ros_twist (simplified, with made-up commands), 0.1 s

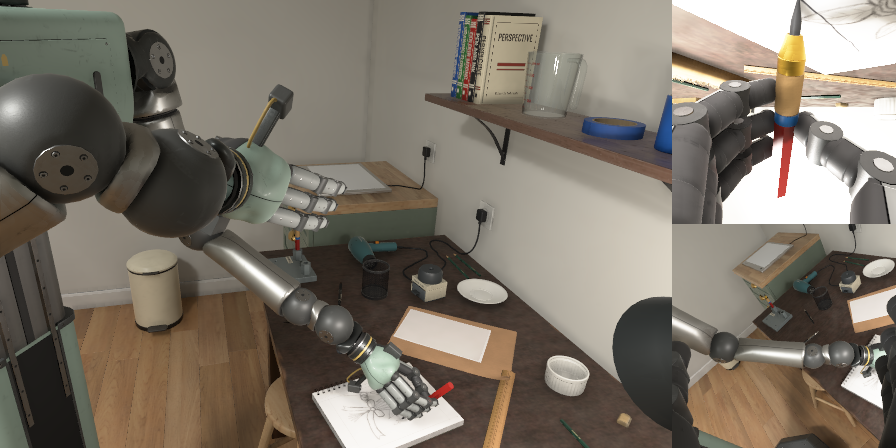R 496 -57 1354, -12 96 -25, 92 1 -38, 126, tips 0 -75 145, 23 74 147, 0 74 147, -23 74 147. L 681 215 838, 82 1 -57, 0 100 0, 7, tips 0 14 144, 23 -12 146, 0 -11 146, -23 -11 147. Base. Camera 736 -554 1520, -29 88 -38, 95 32 3

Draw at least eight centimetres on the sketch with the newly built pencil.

right_twist: {linear: {x: 0.000, y: 0.000, z: 0.000}, angular: {x: 0.00, y: 0.00, z: 0.00}}
right_gripper: {position: 0.126}
right_thumb: {thumb_x: 0.000, thumb_y: 0.000, thumb_z: 0.000}
right_index: {index_x: 0.000, index_y: 0.000, index_z: 0.000}
right_middle: {middle_x: 0.000, middle_y: 0.000, middle_z: 0.000}
right_ring: {ring_x: 0.000, ring_y: 0.000, ring_z: 0.000}
left_twist: {linear: {x: -0.069, y: -0.062, z: 0.001}, angular: {x: 0.00, y: 0.00, z: 0.00}}
left_gripper: {position: 0.000}
left_thumb: {thumb_x: 0.000, thumb_y: 0.000, thumb_z: 0.000}
left_index: {index_x: 0.000, index_y: 0.000, index_z: 0.000}
left_middle: {middle_x: 0.000, middle_y: 0.000, middle_z: 0.000}
left_ring: {ring_x: 0.000, ring_y: 0.000, ring_z: 0.000}
cmd_vel: {linear: {x: 0.000, y: 0.000}, angular: {z: 0.00}}
